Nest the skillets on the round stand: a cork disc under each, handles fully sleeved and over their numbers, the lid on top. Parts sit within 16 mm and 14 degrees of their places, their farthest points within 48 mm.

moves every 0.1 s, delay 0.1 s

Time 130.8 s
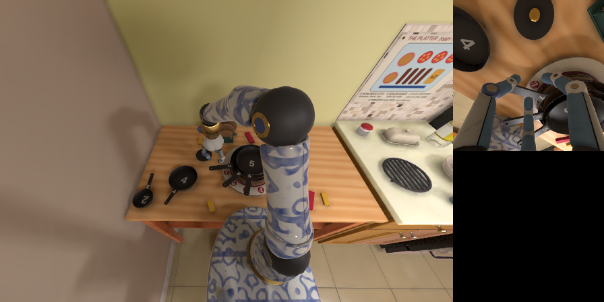C552 R481647358500600500597500524043t500477651i529517648m472516648e519540299 E500552

R506487518503487502500
R507483524504483503500
R509483527505482503500
R509486528505482502500
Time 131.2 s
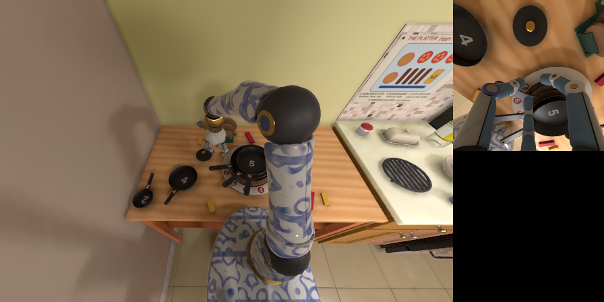C552 R483641365497600504591501542035t500484647i527515647m473515647e521540300 E500552

R509490529506482502500
R509493530506482502500
R510496530506482502500
R510498531506482501500
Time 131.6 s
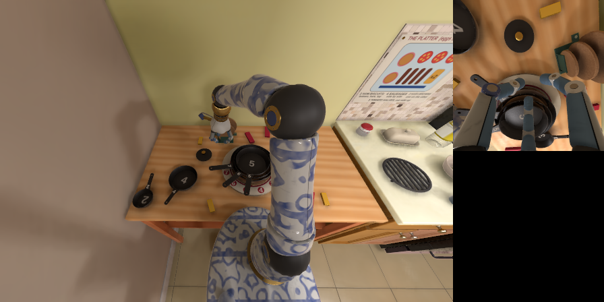C552 R487636378491599511576500565035t500484647i527515647m473515647e525542304 E500552

R510499532507482501500
R510500532507482501500
R510500531507482501500
R509500532508482500500
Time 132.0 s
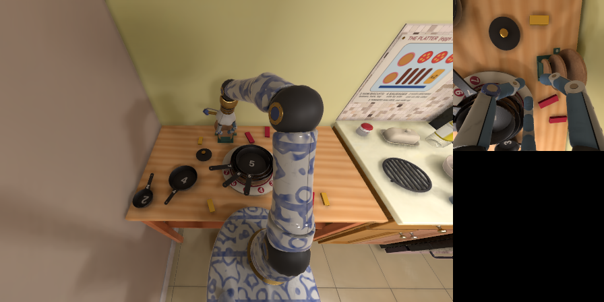C552 R491636392486598517555494583035t500484647i527515647m473515647e529546311 E500552

R509500532508483500500
R510500531508483500500
R510500531509483499500
R510500531509483499500
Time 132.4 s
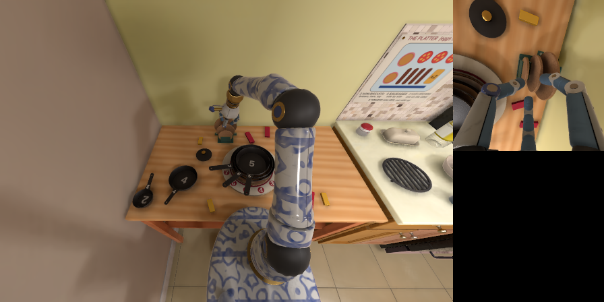C552 R495636406480595523531484594035t500484647i527515647m473515647e534552318 E500552

R508500526507486499500
R506500519505490499500
R503499510504494500500
R501499504
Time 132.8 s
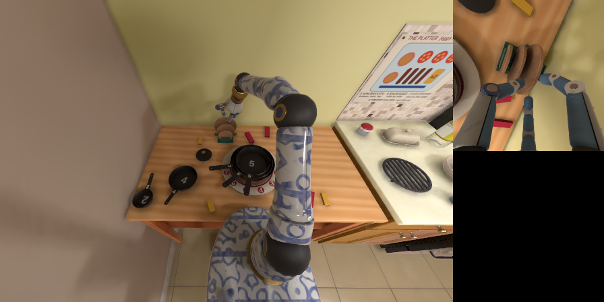C552 R499636418476593528510474596035t500484647i527515647m473515647e537559324 E500552

hold
hold
R500500500
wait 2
R500504503
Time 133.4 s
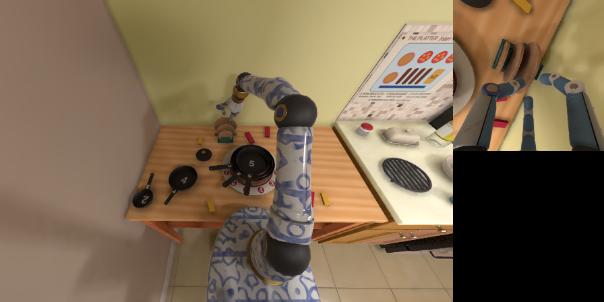C552 R499636419475592529509472596035t500484647i527515647m473515647e538559325 E500552

R499508505
R498512504
R497513502
R497511499
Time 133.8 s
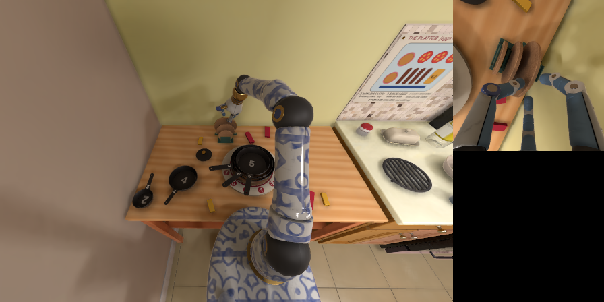C552 R498640421475593529509472596035t500484647i527515647m473515647e538561327 E500552

R498507496
R500503495
R500501496
R500500497
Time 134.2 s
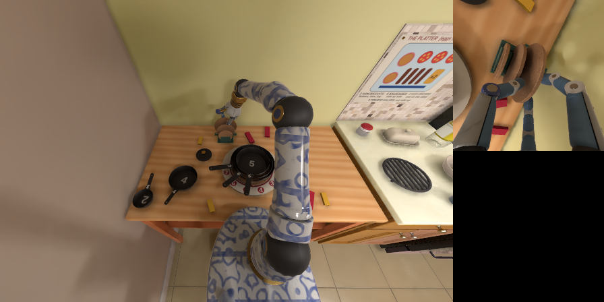C552 R498643419476592529509472596035t500485647i527515647m473515647e538561327 E500552

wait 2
Rt500499500i499500499
Rt500510498
Rt500522489
Rt500522488
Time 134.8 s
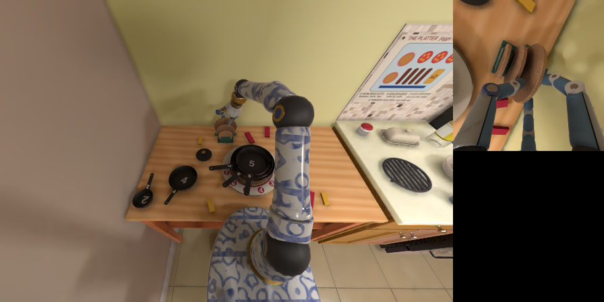C552 R498643419475593529509472596033t500487646i526515646m473515647e538561326 E500552

Rt500521486i500499500m501499499
Rt500520486i501496501m501496499
Rt500519486i501491500m502491498
Rt500519485i501486499m502486497
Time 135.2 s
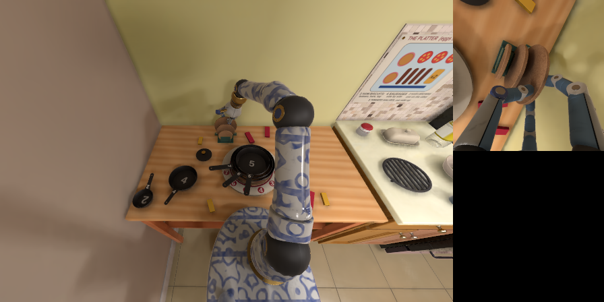C552 R498643419475593529509472596031t500503639i526521647m474520647e538561326 E500552

Rt500521480i498483498m503483496
Rt500520484i495482497m505482496
hold
hold
hold
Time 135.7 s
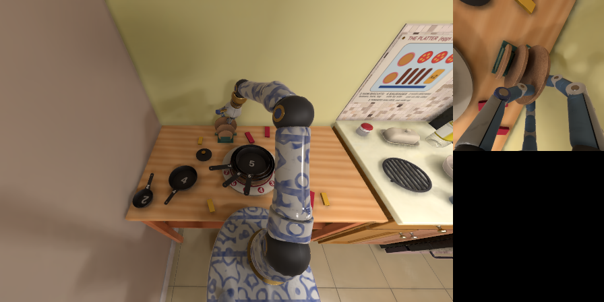C552 R498643419475593529509472596031t500504641i526521648m474521647e538561326 E500552

R500500501
R500499501
R500496500
R500489500
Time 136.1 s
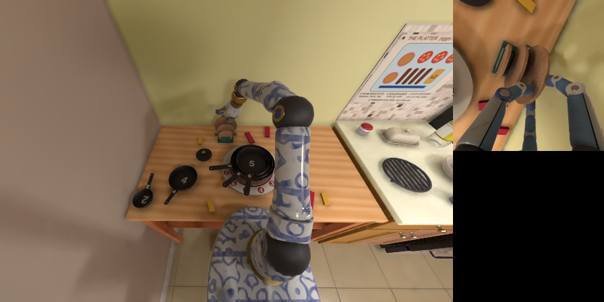C552 R497642419475593528509473596031t500503641i526521648m474521647e538561326 E500552

R503476500501500504500e511494495
R505466500501500509500
R508459500501500512500
R507455499500500512500
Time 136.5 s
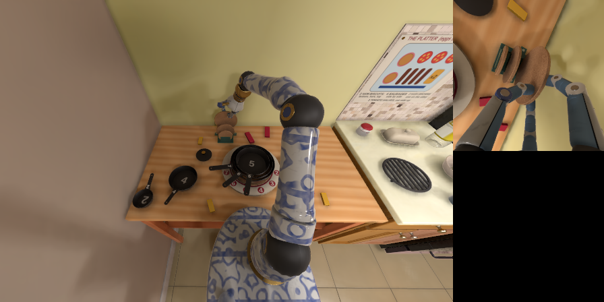C552 R499631419468590529511473596031t500503642i526521648m474521647e541559324 E500552

R507454498499501513500
R508461495498502513500
R512480488495506511500
R515498481491510509500
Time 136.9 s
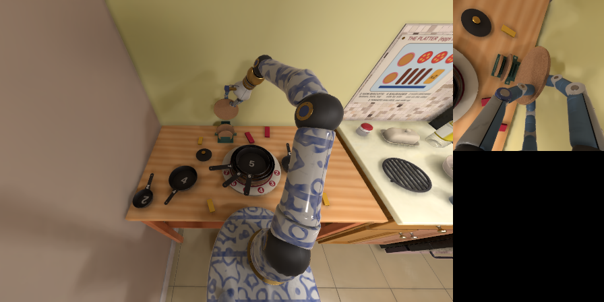C552 R502613417453583529519477596031t500504641i526521648m474521647e549555320 E500552

R516507477488512509500
R517509477488512509500
R517510477488512508500
R516509476487512507500
